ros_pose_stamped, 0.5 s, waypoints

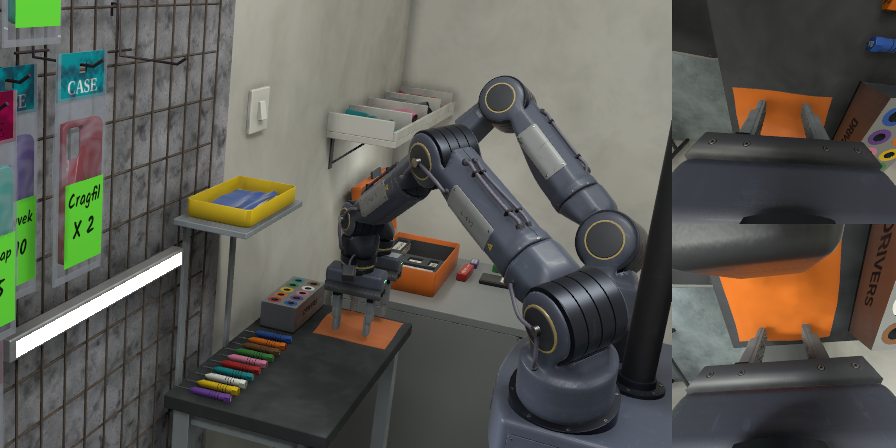R 520 -257 26, 0 5 -100, 100 9 1, 50. L 510 -145 26, 1 -5 -100, 100 9 1, 50. Base. Camera -66 1416 713, 36 -89 -28, -91 -40 10
right_pose: {position: {x: 0.5201, y: -0.2570, z: 0.0263}, orientation: {x: -0.673, y: -0.739, z: -0.019, w: 0.017}}
right_gripper: {position: 0.0501}
left_pose: {position: {x: 0.5105, y: -0.1451, z: 0.0265}, orientation: {x: 0.673, y: 0.739, z: -0.015, w: 0.021}}
left_gripper: {position: 0.0503}
base: {forward: 0.0000, left: 0.0000, turn_left: 0.000}

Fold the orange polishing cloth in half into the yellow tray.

right_pose: {position: {x: 0.5212, y: -0.2558, z: 0.0228}, orientation: {x: -0.673, y: -0.739, z: -0.017, w: 0.018}}
left_pose: {position: {x: 0.5107, y: -0.1441, z: 0.0227}, orientation: {x: 0.673, y: 0.739, z: -0.016, w: 0.020}}
base: {forward: 0.0000, left: -0.0001, turn_left: 0.000}
